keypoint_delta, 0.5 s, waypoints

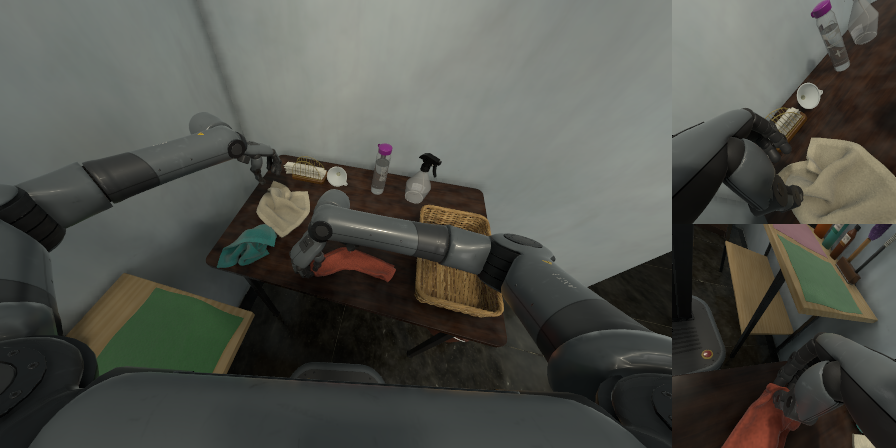R -65 594 287, 12 99 7, -86 14 -49, 0, tips 17 42 121, 24 58 124, 6 57 124, -13 54 121. L -215 479 561, 1 100 -1, -57 0 -82, 41, tips 17 -18 124, 26 -76 125, 6 -76 125, -15 -76 121. Base. Head 3 53. Camera 1358, 0 80 60, 100 0 0

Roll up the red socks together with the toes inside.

R521497512476504486476500486t501505499i500494498m500499499r500500500 L500500500498500496503500504t500500500i500501500m500500500r500500500
